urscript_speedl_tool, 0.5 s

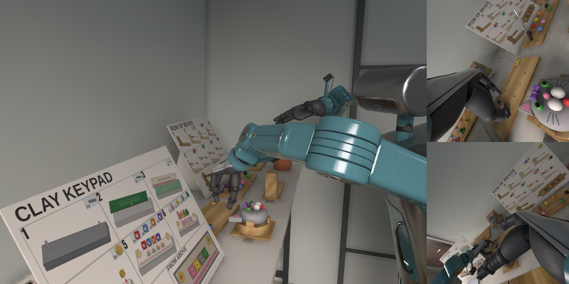R 256 96 1011, -55 12 -83, -75 39 54, 96, tips 15 -12 123, 21 106 124, 4 106 125. L 24 315 829, -10 99 2, 66 8 -75, 23, tips 15 -19 124, 15 -70 125, 6 -44 73. Camera 408, 0 18 98, 100 0 0

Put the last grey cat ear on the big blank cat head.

speedl(in_tool([0.000, 0.000, 0.000, 0.00, 0.00, 0.00]), a=5) # right
rq_move(0) # right
set_thumb([0.000, 0.000, 0.000]) # right
set_index([0.000, 0.000, 0.000]) # right
set_middle([0.000, 0.000, 0.000]) # right
speedl(in_tool([-0.051, -0.021, 0.032, -0.10, 0.02, -0.72]), a=5) # left
rq_move(215) # left
set_thumb([0.001, -0.014, -0.003]) # left
set_index([0.001, 0.010, -0.003]) # left
set_middle([-0.001, 0.000, -0.003]) # left
